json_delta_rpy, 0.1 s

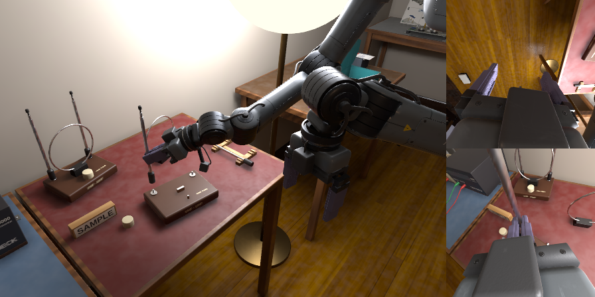R 621 -467 169, 67 -54 -51, -64 -77 -1, 8. L 462 -37 280, 0 0 -100, 0 -100 0, 94. Base. Camera 844 255 698, -45 -69 -56, -84 54 0

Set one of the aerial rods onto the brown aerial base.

{"right": {"position": {"x": 0.4, "y": 0.6, "z": -1.7}, "rotation": {"roll": -0.3, "pitch": 0.0, "yaw": 0.1}, "grip": 0.00}}
